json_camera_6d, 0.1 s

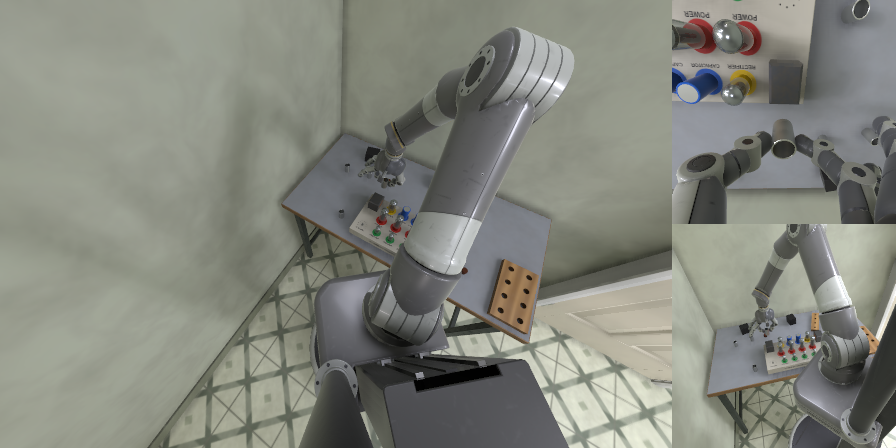R 211 -186 953, 5 34 94, -84 -49 22, 23, tips 0 -25 176, 30 105 170, 0 21 178, -30 106 170. Camera 1728, 0 -48 -87
{"arm": {"position": [0.211, -0.186, 0.953], "rotation": [-0.538, 0.803, -0.258, -0.842, -0.493, 0.221], "gripper": 0.023, "thumb": [0.000, -0.025, 0.176], "index": [0.030, 0.105, 0.170], "middle": [0.000, 0.021, 0.178], "ring": [-0.030, 0.106, 0.170]}}

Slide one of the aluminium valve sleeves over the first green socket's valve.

{"arm": {"position": [0.200, -0.146, 0.907], "rotation": [-0.632, 0.738, -0.236, -0.772, -0.575, 0.271], "gripper": 0.008, "thumb": [0.000, -0.021, 0.174], "index": [0.030, 0.105, 0.170], "middle": [0.000, 0.014, 0.176], "ring": [-0.030, 0.106, 0.171]}}
